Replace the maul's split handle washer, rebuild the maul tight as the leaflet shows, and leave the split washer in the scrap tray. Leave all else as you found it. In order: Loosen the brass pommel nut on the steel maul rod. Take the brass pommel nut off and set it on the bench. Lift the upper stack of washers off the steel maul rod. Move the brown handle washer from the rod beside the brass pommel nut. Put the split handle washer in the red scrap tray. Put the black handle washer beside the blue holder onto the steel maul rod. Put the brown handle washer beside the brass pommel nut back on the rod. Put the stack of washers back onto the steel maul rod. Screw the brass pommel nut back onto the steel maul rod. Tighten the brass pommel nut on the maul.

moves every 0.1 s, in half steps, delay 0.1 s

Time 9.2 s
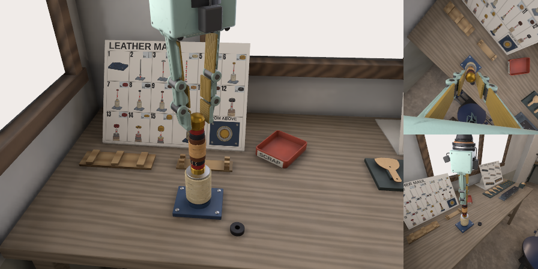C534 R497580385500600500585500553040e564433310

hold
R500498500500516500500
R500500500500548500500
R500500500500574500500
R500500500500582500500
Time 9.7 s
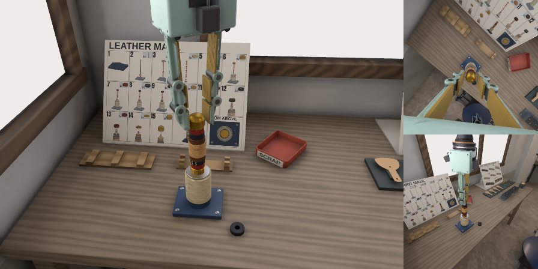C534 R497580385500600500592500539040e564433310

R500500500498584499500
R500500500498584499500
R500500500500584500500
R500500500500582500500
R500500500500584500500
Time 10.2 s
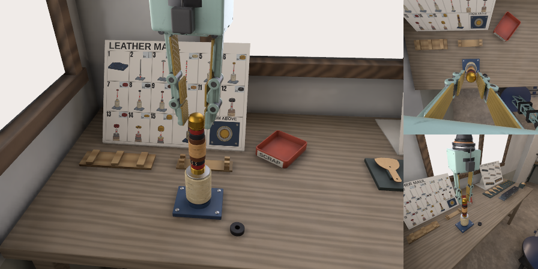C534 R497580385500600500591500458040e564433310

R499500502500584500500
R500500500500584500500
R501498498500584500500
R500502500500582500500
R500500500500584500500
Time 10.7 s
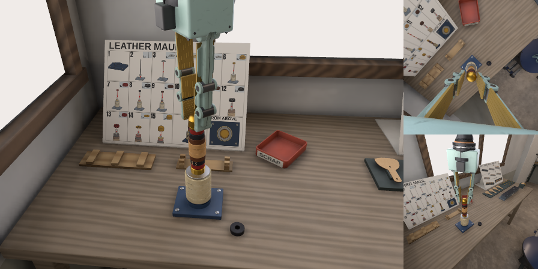C534 R497580385500600500536500407040e564433310

R500500500500584500500
R500500500500584500500
R498500499500582500500
R500500500500582500500
R500500500498584499500
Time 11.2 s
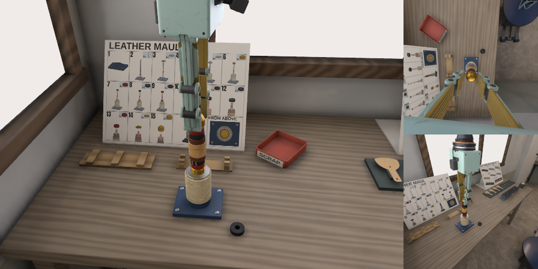C534 R496580385500600500462500407040e564433310

R500498500500584500500
R500500500500584500500
R501500498500584500500
R500500500500584500500
R500500500500582500500
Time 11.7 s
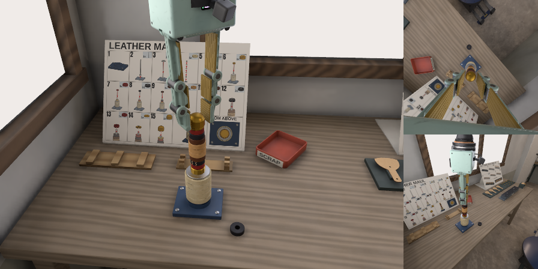C534 R497580385500600500409500460040e564433310

R500500500500582500500
R500500500500584500500
R500500500500584500500
R500500500500582500500
R500500500499584502500
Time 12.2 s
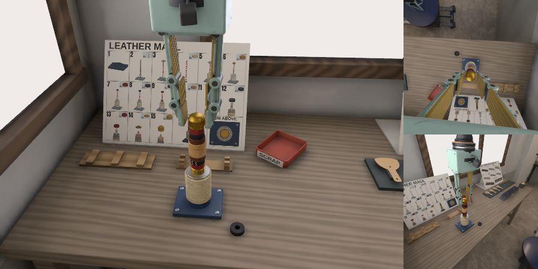C534 R497580385500600500406500534040e564433310

R500502500499584502500
R500500500500584500500
R500500500500582500500
R500500500500584500500
R500500500500584500500
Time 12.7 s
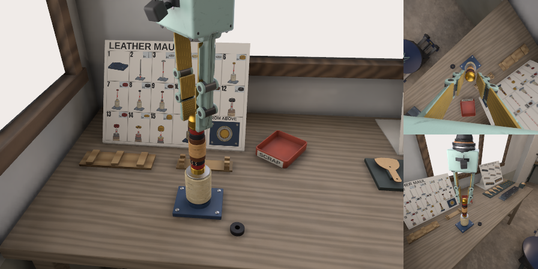C534 R497580385500600500455500589040e564433310

R498500501500582500500
R500500500500584500500
R500500500500568500500
R500500500500536500500
hold
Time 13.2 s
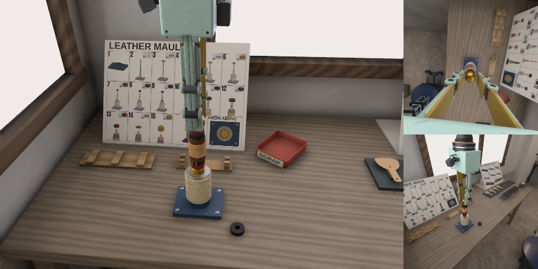C534 R496580385500600500522500598040e564433310

R500500500500500500500
hold
R500500500500500500460
hold
hold
hold
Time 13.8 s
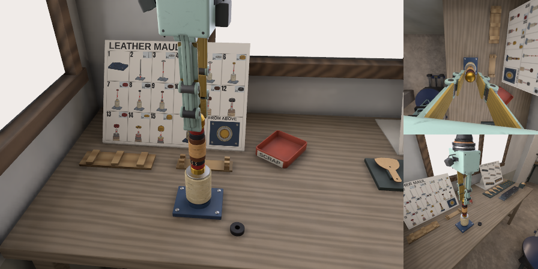C534 R496580385500600500523500597036e564433310

hold
hold
R500500500500484500500
R500500500500452500500
R500500500500426500500
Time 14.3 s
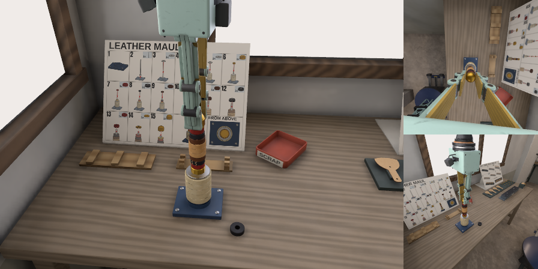C534 R496580385500600500515500599030e564433310

R500500500500418500500
R500500500500418500500
R502500501500416500500
R502500501500416500500
R500500500500416500500
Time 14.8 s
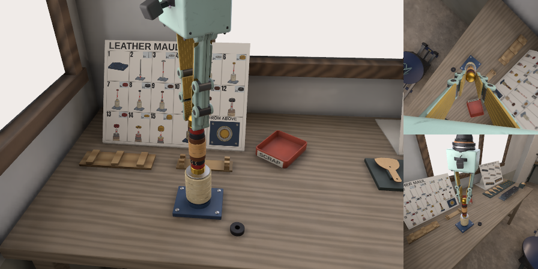C534 R497580384500600500444500583030e564433310

R500500500502416499500
R500500500502416499500
R500500500502416501500
R499500502500418500500
R499500502500416500500
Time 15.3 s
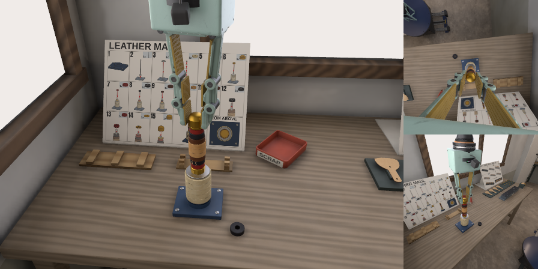C534 R497580384500600500402500521030e564433310

R500500500502416501500
R500500500502416501500
R500500500502418501500
R499500502502416501500
R500500500502416501500
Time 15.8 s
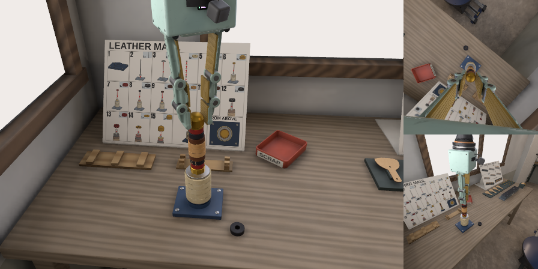C534 R497580384500600499415500448030e564433310

R500500500502416501500
R500500500502418501500
R500500500502416501500
R500500500502416501500
R499500502502416501500
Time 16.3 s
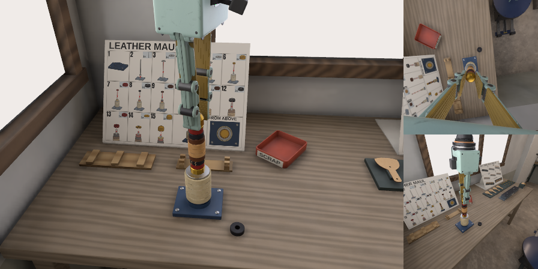C534 R497579384500600499475499403030e564433310

R499500502502416501500
R500500500502418501500
R500500500502418501500
R500500500502416501500
R500500500502416501500
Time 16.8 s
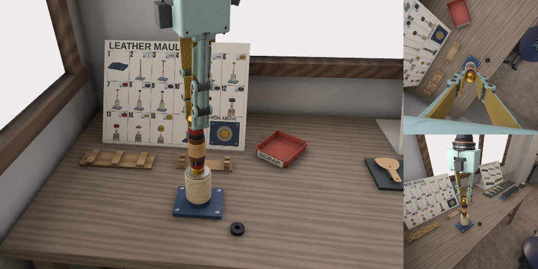C534 R497579384500600499542499409030e564433310

R500500500502416501500
R498500499502416501500
R498500499500416500500
R500500500500416500500
R500500500501416502500
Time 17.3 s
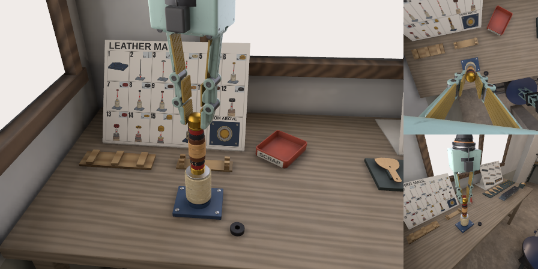C534 R497579384501600500593499464030e564433310

R500500500501418502500
R500500500499416502500
R498500499500416500500
R500500500500432500510
R500500500499464502500
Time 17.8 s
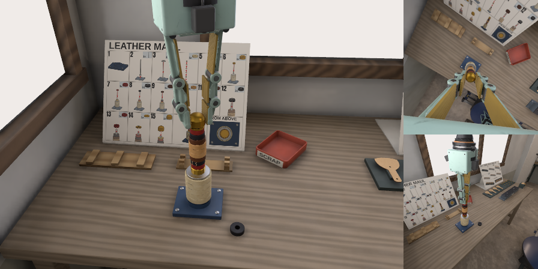C534 R497579384501600500590499545030e564433310

R500500500499490502500
hold
hold
hold
R502500501500516500500
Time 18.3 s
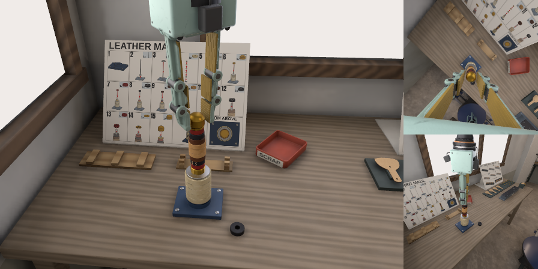C534 R497579384500600500585500553040e564433310

R500500500500548500500
R500500500500574500500
R500500500500584500500
R500500500500584500500
R500500500500584500500
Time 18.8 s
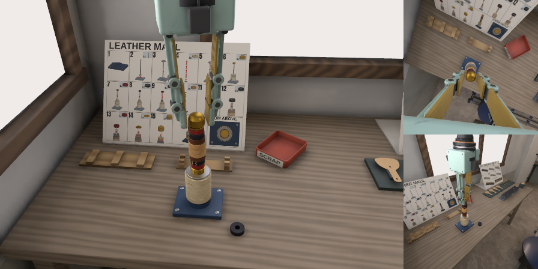C534 R497579384500600500600500502040e564433310

R500500500500584500500
R500500500500584500500
R500500500500584500500
R500500500500582500500
R500500500500582500500
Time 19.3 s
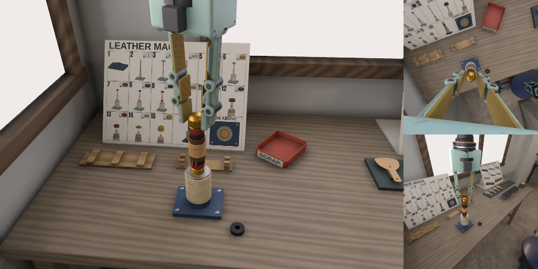C534 R497579384500600500574500432040e564433310

R500500500500584500500
R500500500500584500500
R500500500500584500500
R500500500500582500500
R500500500500582500500
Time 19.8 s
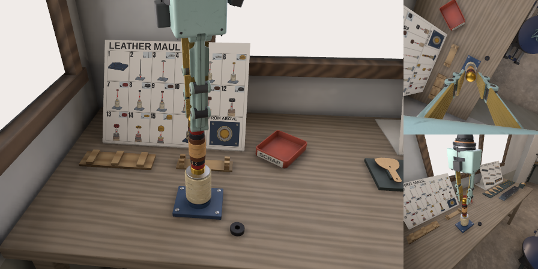C534 R497579384500600500514500401040e564433310

R500500500500582500500
R500500500500584500500
R500500500499584502500
R500500500499584502500
R500498500500582500500
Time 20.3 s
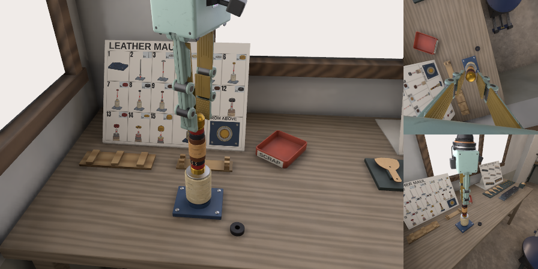C534 R497579384500600500442500419040e564433310

R500500500500582500500
R500500500500584500500
R500500500500584500500
R498500499500584500500
R500500500500582500500
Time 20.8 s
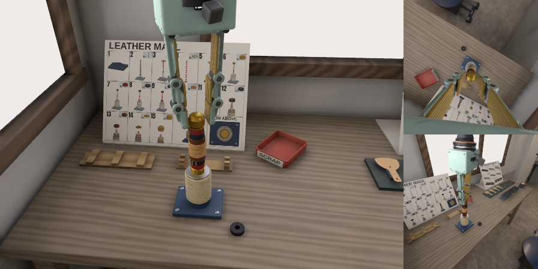C534 R497579384500600500401500489040e564433310

R500500500500582500500
R500500500500584500500
R500500500500584500500
R500500500499582502500
R500500500499584502500
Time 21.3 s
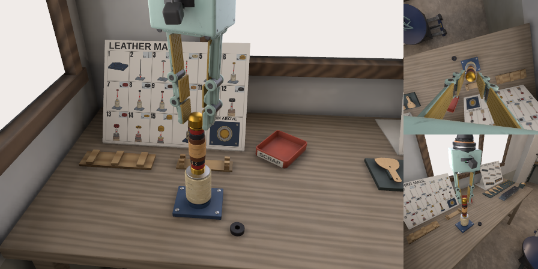C534 R497579384501600500416500555040e564433310

R500500500500584500500
R500500500500582500500
R500500500500582500500
R500500500500584500500
R500500500500584500500
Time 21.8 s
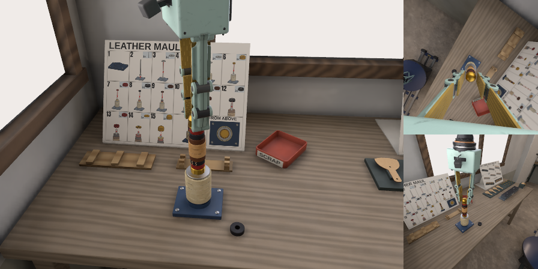C534 R497579384500600500484500599040e564433310

R500500500500568500500
R500498500500536500500
hold
hold
hold
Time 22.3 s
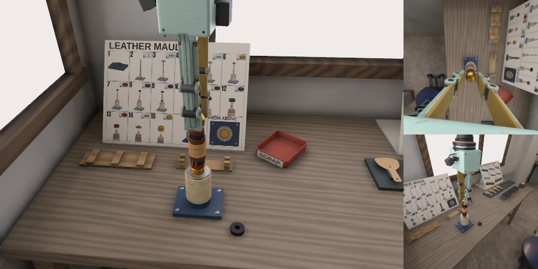C534 R497579384500600500524500597040e564433310

R500500500500498500460
hold
hold
hold
hold
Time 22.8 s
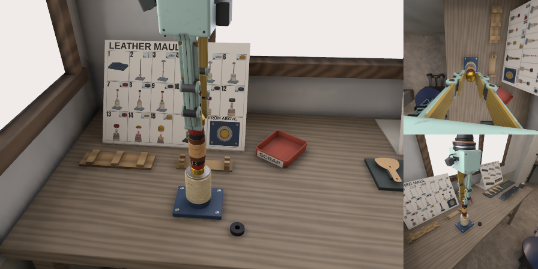C534 R497579384500600500523500597030e564433310

hold
R500500500500486500500
R500500500500454500500
R500500500500426500500
R500500500500416500500
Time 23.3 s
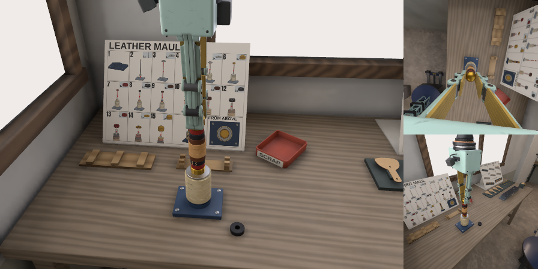C534 R497579384500600500509500600030e564433310

R500500500500416500500
R500500500500418500500
R500500500500416500500
R500500500500416500500
R500500500500416500500
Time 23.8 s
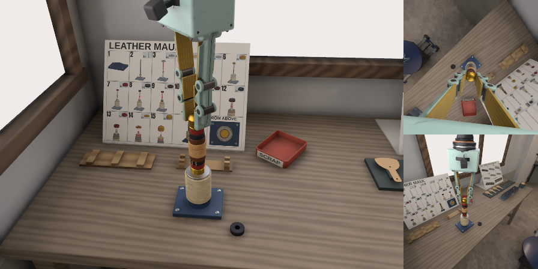C534 R497579384500600500432500573030e564432310

R500500500500416500500
R500500500500418500500
R500500500500418500500
R500500500500416500500
R500500500500416500500
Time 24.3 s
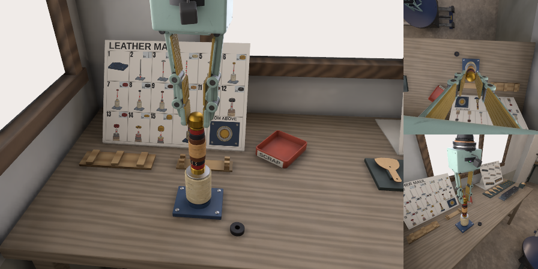C534 R497579384500600500400500506030e564432310

R500500500500416500500
R500500500500416500500
R500500500500416500500
R500500500500418500500
R500500500500418500500
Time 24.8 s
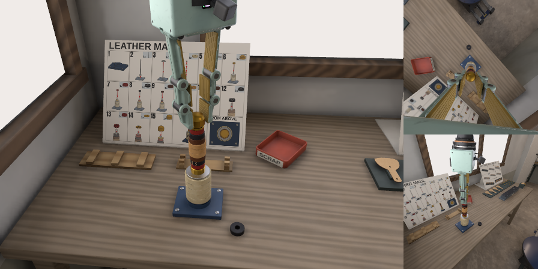C534 R497579384500600500424500435030e564432310

R500500500500416500500
R500500500500416500500
R500500500500418500500
R500500500500416500500
R500500500500416500500
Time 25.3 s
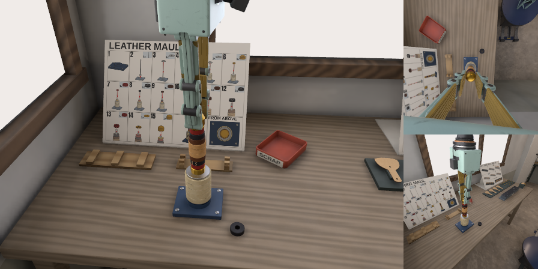C534 R497579384500600500490500401030e564432310

R500500500500416500500
R500500500500416500500
R500500500500416500500
R500500500500416500500
R500500500500416500500
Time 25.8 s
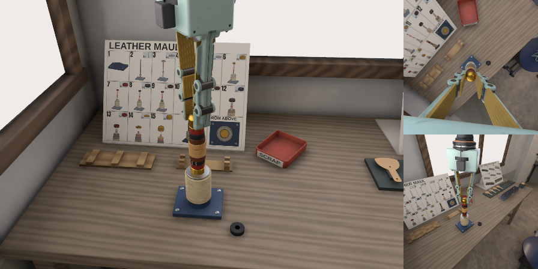C534 R497579384500600500562500421030e564433310

R500500500500418500500
R500500500500416500500
R500500500500416500500
R500500500500416500500
R500500500500418500500
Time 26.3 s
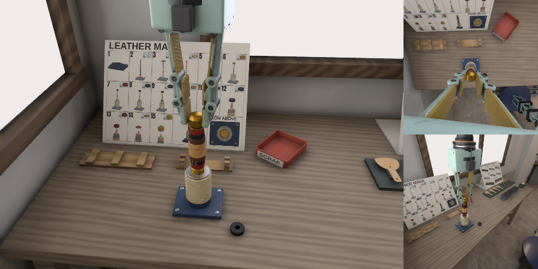C534 R497579384500600500599500486030e564433310

R500500500500416500500
R500500500500416500500
R500500500500432500510
R500500500500464500500
hold
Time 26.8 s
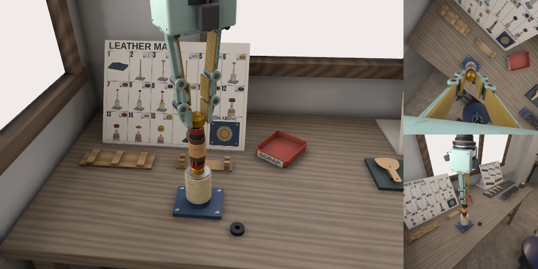C534 R497579384500600500586500551030e564433310

hold
hold
hold
R500500500500516500500
R500500500500548500500
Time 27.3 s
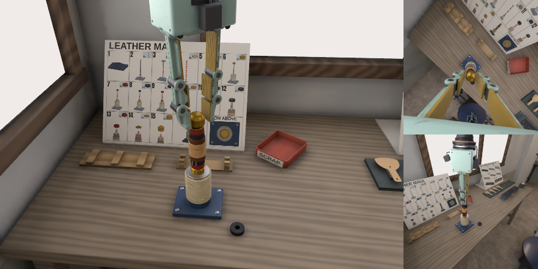C534 R497579384500600500585500552040e564433310

R500500500500574500500
R500500500500584500500
R500500500500584500500
R500500500500584500500
R500500500500584500500
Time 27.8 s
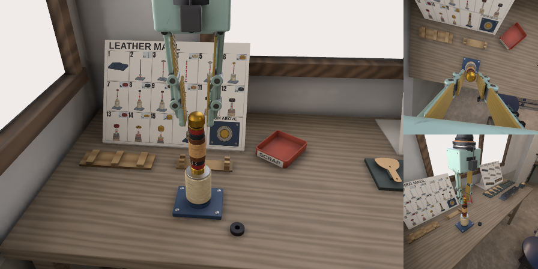C534 R497579384500600500598500480040e564433310

R500500500500584500500
R500500500500584500500
R500500500500584500500
R500500500500582500500
R500500500500582500500
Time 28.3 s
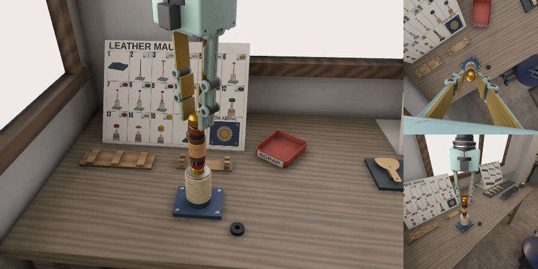C534 R497579384500600500557500417040e564432310

R500500500500582500500
R500500500500584500500
R500500500500584500500
R500500500500582500500
R500500500500584500500
